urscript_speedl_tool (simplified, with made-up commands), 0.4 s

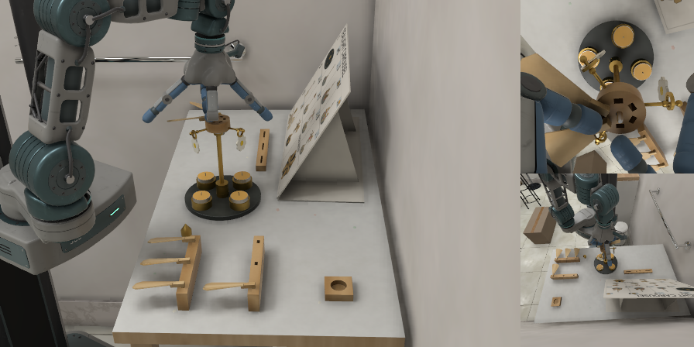R -127 611 1223, -8 99 -6, 17 -5 -98, 19, tips 0 -20 128, 124 0 138, 0 18 128, -124 0 138. Base. Camera 803, -2 52 86, 100 3 0

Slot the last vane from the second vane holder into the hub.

speedl(in_tool([-0.001, 0.100, -0.035, 0.08, 0.14, 0.06]), a=5)
rq_move(229)
set_thumb([0.000, 0.003, 0.001])
set_index([0.000, 0.000, 0.000])
set_middle([0.000, -0.003, 0.000])
set_ring([0.000, 0.000, 0.000])
set_base([0.000, 0.000, 0.000])
